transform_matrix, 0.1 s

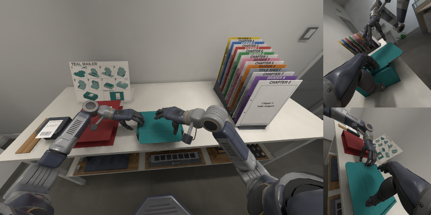R 427 -52 946, 22 24 -95, 63 71 32, 96, tips 15 -13 123, 21 106 124, 4 106 125, -12 107 122, -28 103 103. L 480 103 877, -7 -47 -88, -2 88 -47, 55, tips 15 -11 124, 21 -80 125, 4 -83 126, -12 -83 122, -27 -85 109. Base. Head -5 44. Camera 115 -6 1372, 71 -6 -70, -8 -100 0
right matrix: -0.749 0.626 0.216 0.427 0.663 0.709 0.242 -0.052 -0.002 0.324 -0.946 0.946; gripper: 0.096; thumb: 0.015 -0.013 0.123; index: 0.021 0.106 0.124; middle: 0.004 0.106 0.125; ring: -0.012 0.107 0.122; little: -0.028 0.103 0.103
left matrix: -0.998 -0.023 -0.066 0.480 0.010 0.884 -0.467 0.103 0.069 -0.466 -0.882 0.877; gripper: 0.055; thumb: 0.015 -0.011 0.124; index: 0.021 -0.080 0.125; middle: 0.004 -0.083 0.126; ring: -0.012 -0.083 0.122; little: -0.027 -0.085 0.109
base: 0.000 0.000 0.000
head: -0.082 0.772

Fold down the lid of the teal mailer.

right matrix: -0.656 0.688 0.310 0.424 0.755 0.599 0.267 -0.007 -0.002 0.409 -0.912 0.940; ring: -0.012 0.107 0.121; little: -0.028 0.105 0.102
left matrix: -0.997 -0.028 -0.065 0.480 0.006 0.882 -0.471 0.104 0.071 -0.470 -0.880 0.877; thumb: 0.015 -0.012 0.124; index: 0.021 -0.081 0.125; middle: 0.004 -0.082 0.125
